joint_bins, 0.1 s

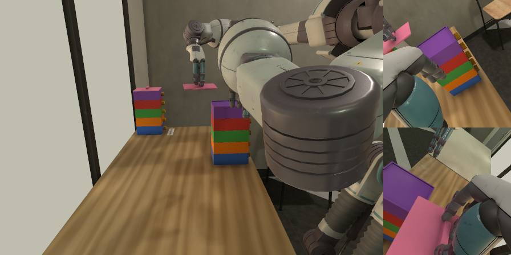R joints 87 80 -68 104 122 -81 -69, 540 -425 354, -1 -1 -100, -2 100 -1, 28, tips 21 26 153, 31 89 155, 6 60 151. L joints 82 37 -71 135 76 -69 5, 403 -71 307, 0 1 -100, -4 100 1, 119, tips 22 18 149, 29 -130 153, 5 -136 151. Torso joints 532. Base. Camera 540 757 509, 3 -95 -31, -100 -3 -3

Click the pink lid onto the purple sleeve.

125 137 129 133 131 129 124 30 128 128 128 128 128 128 128 128 128 128 128 128 128 128 128 128 255 128 128 128 128 128 128 128 128 128 128 128 128 128
